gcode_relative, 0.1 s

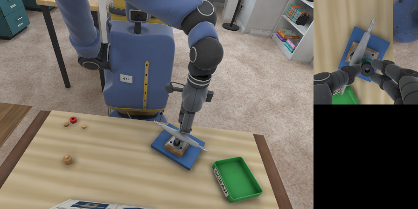R 575 195 135, -1 -1 -100, -97 22 1, 17, tips 0 -20 176, 15 20 178, -15 19 177. Camera 1000 58 625, -72 6 -69, 0 100 8

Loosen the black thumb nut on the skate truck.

G91 G1 X0.0 Y0.5 Z1.0 A0.3 B-0.2 C11.5 S2.2
